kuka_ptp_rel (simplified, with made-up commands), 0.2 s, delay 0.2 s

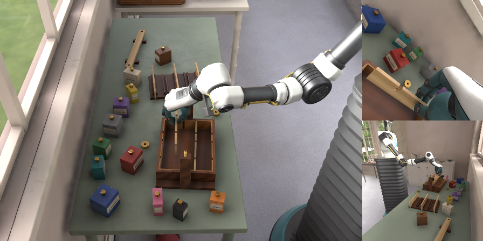R joints 30 7 74 -19 -71 23, 588 -360 149, -3 -18 -98, 89 -45 5, 1, tips 15 38 124, 24 54 126, 6 55 125, -10 43 56, -22 42 51. Torso joints 427. Base. Camera 954 462 1030, -30 -65 -70, -91 42 0

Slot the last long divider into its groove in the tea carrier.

PTP_REL {A1 -0.64, A2 -0.18, A3 -2.47, A4 -0.71, A5 2.81, A6 1.43}
GRIP(0.0)
